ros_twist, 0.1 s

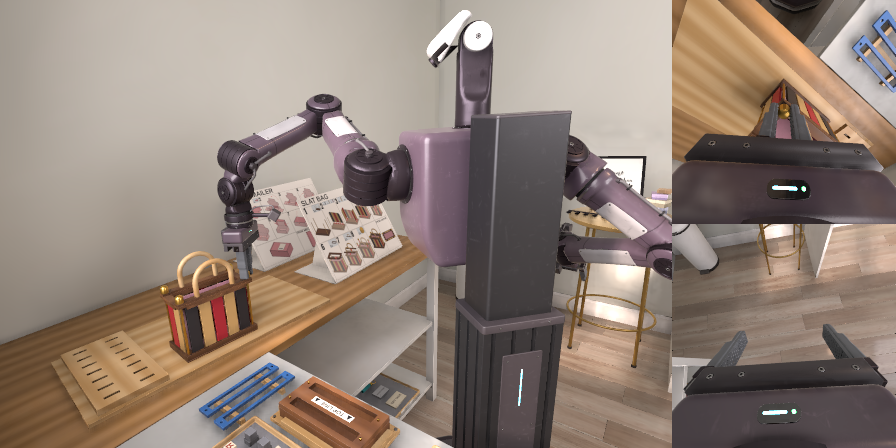R 322 -478 -6, 40 -55 -73, -81 -59 0, 110. L 196 512 170, 0 0 -100, -95 31 0, 17. Base. Camera -743 419 542, 95 -14 -27, -16 -98 -6

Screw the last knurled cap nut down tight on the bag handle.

right_twist: {linear: {x: 0.000, y: 0.000, z: 0.000}, angular: {x: 0.00, y: 0.00, z: 0.00}}
right_gripper: {position: 0.110}
left_twist: {linear: {x: 0.003, y: -0.001, z: 0.007}, angular: {x: 0.00, y: 0.00, z: -0.25}}
left_gripper: {position: 0.000}
cmd_vel: {linear: {x: 0.000, y: 0.000}, angular: {z: 0.00}}
